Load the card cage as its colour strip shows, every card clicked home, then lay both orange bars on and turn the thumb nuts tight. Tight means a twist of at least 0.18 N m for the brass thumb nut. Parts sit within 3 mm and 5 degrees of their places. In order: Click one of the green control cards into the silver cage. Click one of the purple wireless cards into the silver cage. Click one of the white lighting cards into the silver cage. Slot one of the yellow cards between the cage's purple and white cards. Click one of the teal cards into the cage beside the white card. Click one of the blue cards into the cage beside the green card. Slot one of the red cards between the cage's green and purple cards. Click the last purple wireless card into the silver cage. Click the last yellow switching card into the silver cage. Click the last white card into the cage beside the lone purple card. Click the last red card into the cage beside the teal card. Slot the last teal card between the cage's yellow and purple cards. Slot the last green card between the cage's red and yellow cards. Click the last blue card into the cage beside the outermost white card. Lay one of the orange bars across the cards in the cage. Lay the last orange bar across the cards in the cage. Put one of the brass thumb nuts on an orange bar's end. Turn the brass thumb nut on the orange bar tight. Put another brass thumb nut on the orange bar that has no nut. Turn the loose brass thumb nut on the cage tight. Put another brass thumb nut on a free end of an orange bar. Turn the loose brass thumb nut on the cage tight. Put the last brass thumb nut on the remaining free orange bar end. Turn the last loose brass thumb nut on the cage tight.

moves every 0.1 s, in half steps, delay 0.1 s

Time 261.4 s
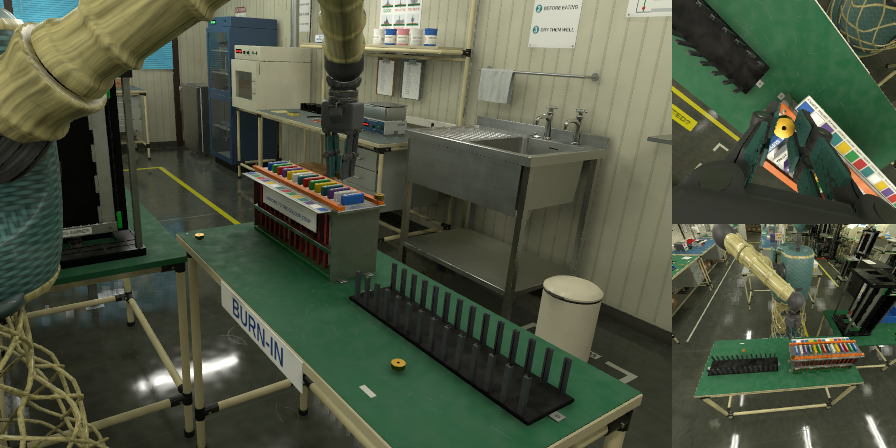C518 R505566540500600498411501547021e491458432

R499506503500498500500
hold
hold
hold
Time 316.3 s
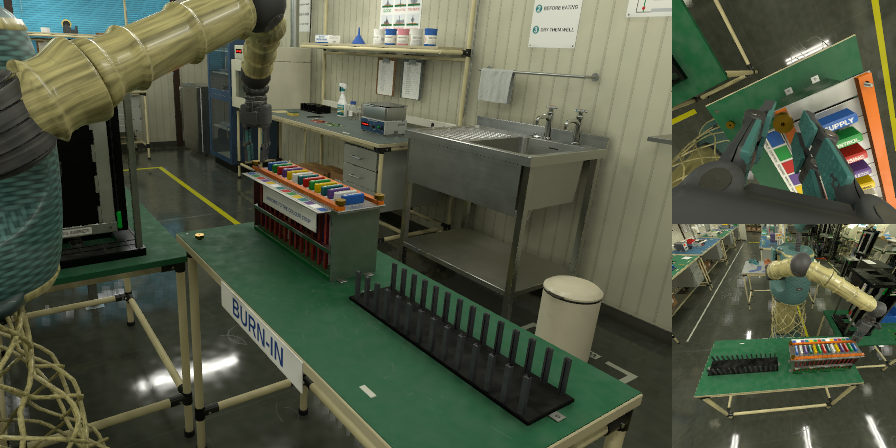C518 R444579637500600499600500497032e461480525

R499500498500392500500e526534494
R498500501500394500500
R500500500500392500500e522532496
R498500501500390500500
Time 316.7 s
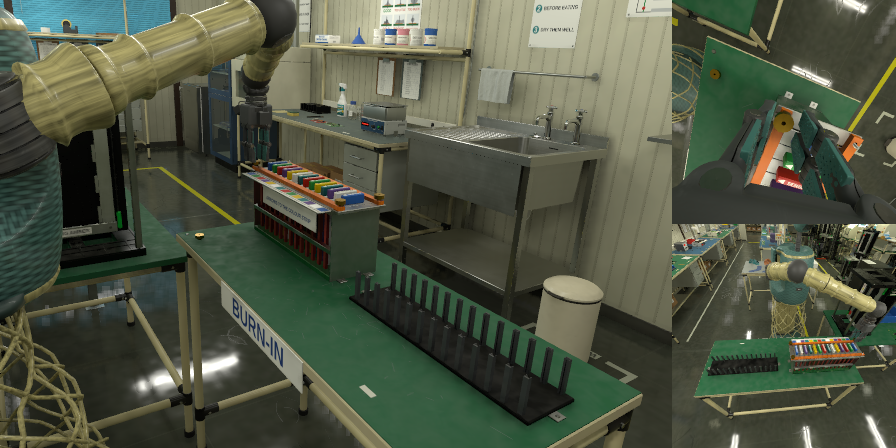C518 R444579637500600499571501570032e466487524

R498502501500392500500e516530498
R500502500500394500500
R500500500500392500500e516528496
R499500498500392500500
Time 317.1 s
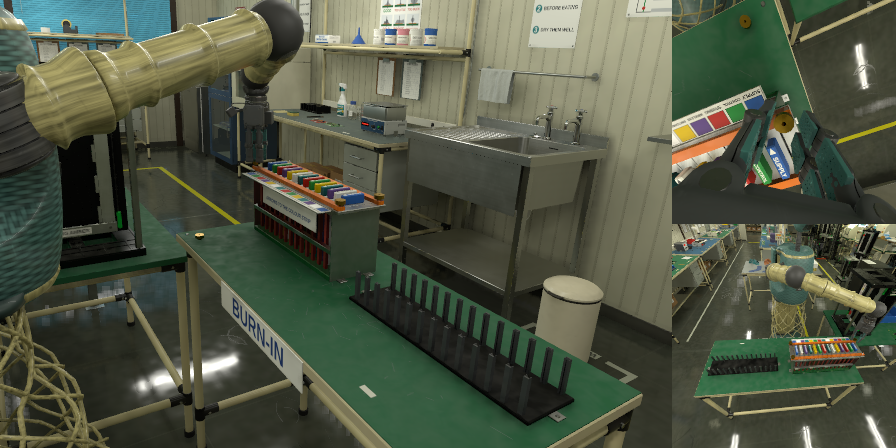C518 R444580637500600499509501600032e470493523

R499500498500394500500e514526497
R498498501498396501500
R498502501499402503500e509526501
R498500501501410502500
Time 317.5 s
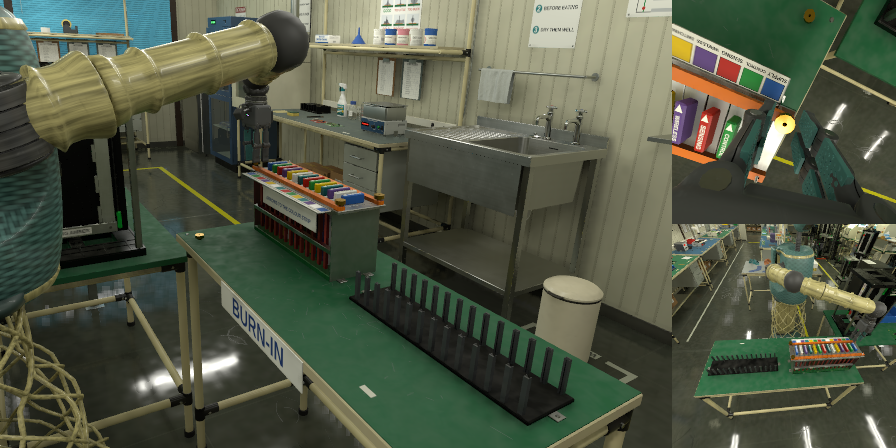C518 R444579637500600498428501570032e473499523

R500506500500426500500e507520497
R500516500500446500500
R500518500500468500500
R500508500500486500500
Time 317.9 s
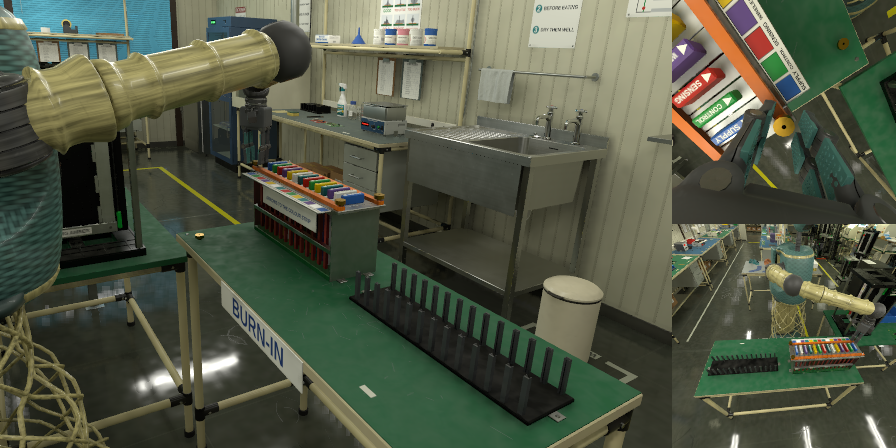C518 R444582637500600498404500528032e474503523

hold
hold
R500500500500500500468
hold
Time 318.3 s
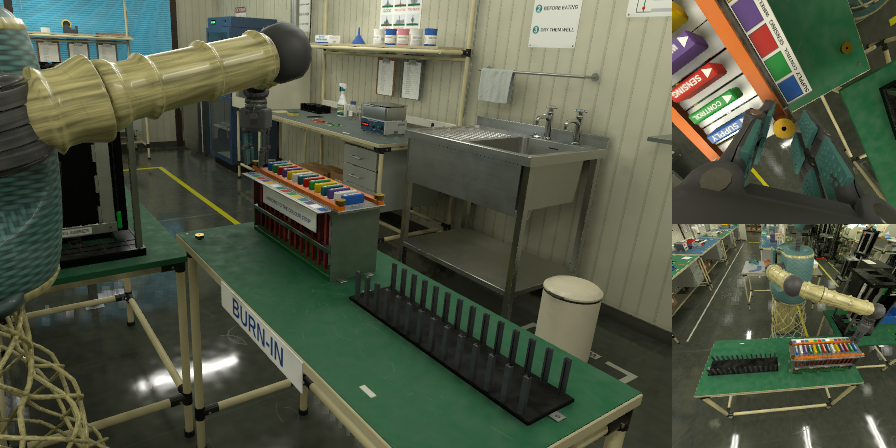C518 R444582637500600498403500524032e474504523

hold
hold
hold
R500500500500516500500
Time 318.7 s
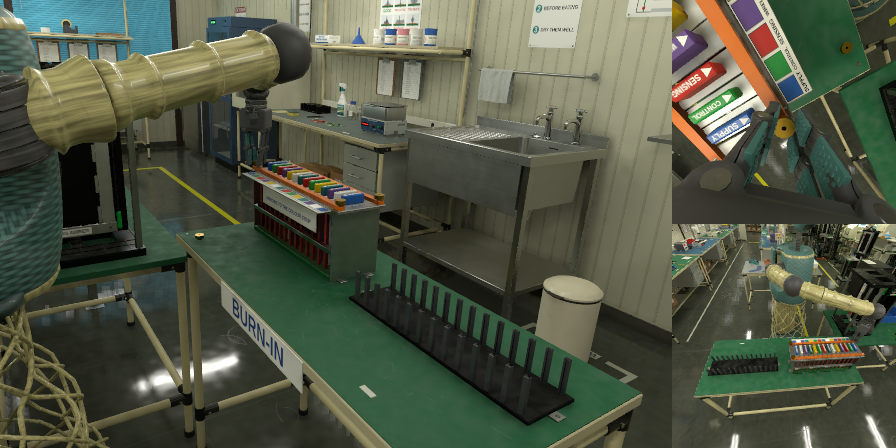C518 R444582637500600498403500524021e474504523

R500500500500538500500e499496498
R500500500500564500500
R500500500499588498500e494484500
R500500500499600498500
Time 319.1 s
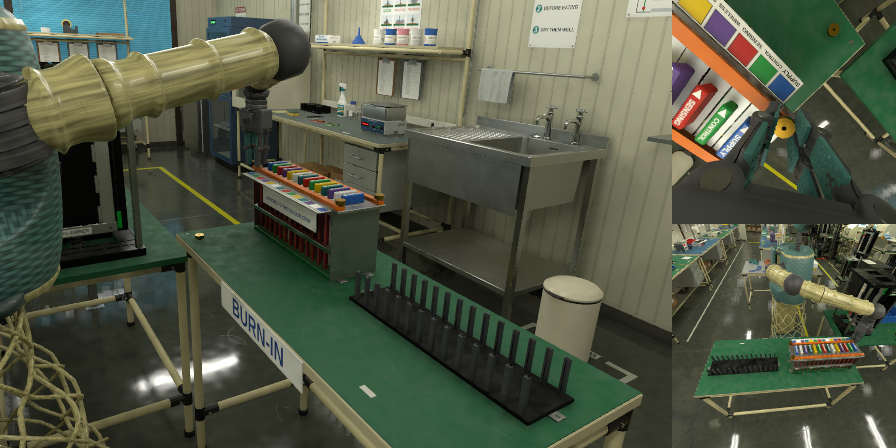C518 R444582637500600499418500557021e474502523

R500500500499602498500e490478502
R500500500499602498500
R500500500499606498500e488476503
R500500500499608498500
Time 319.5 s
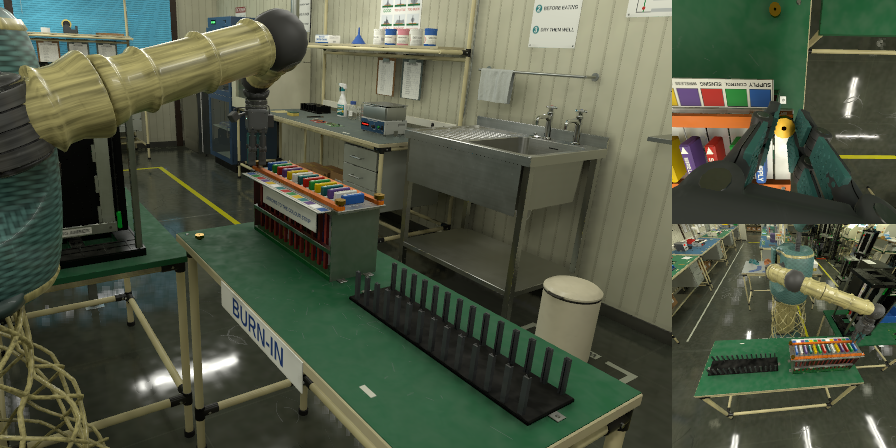C518 R444582637499600499480501598021e472498523

R500500500499608498500e484472504
R500500500497608499500
R500500500497610499500e481472505
R500500500497608499500
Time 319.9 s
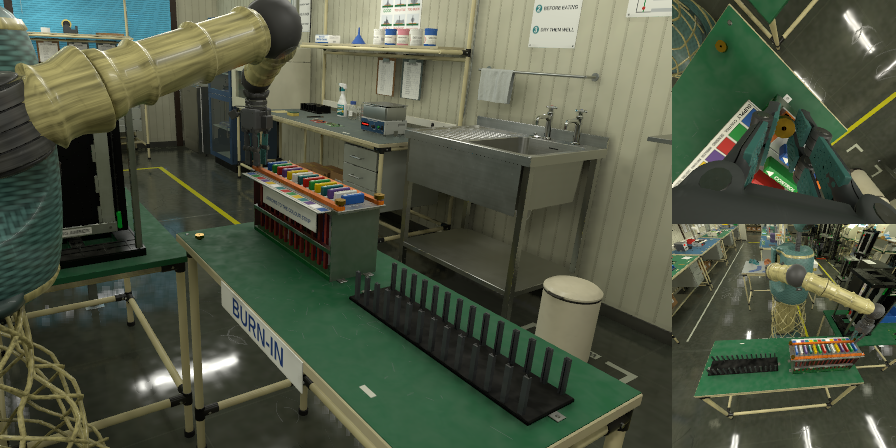C518 R444582637500600499557501582021e469492524

R500500500497608499500e479472506
R500500500497608499500
R500500500499606498500e475470508
R500500500499608498500
